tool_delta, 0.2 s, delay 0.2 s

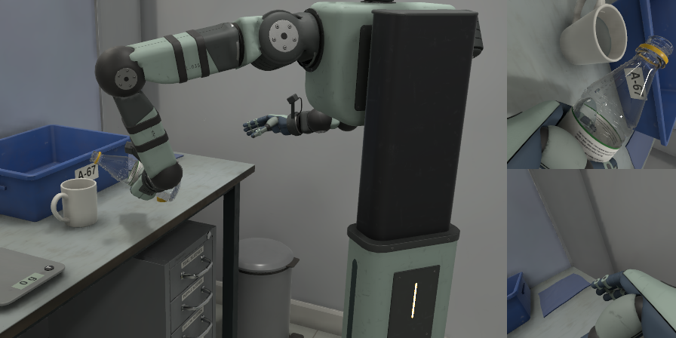R 2 428 1648, -92 35 -20, -22 0 98, 81, tips 13 -11 103, 17 90 104, 3 90 106, -11 90 102. L -253 469 1381, -13 -11 99, 46 -89 -4, 32, tips 14 -14 103, 17 -62 104, 4 -56 107, -10 -64 102. Camera 576, 1 31 95, 100 -2 0

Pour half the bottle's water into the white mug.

R500500500t500500500i500499500m500500500r500499500 L499505501500499508485t503466489i500520496m501518493r501503500
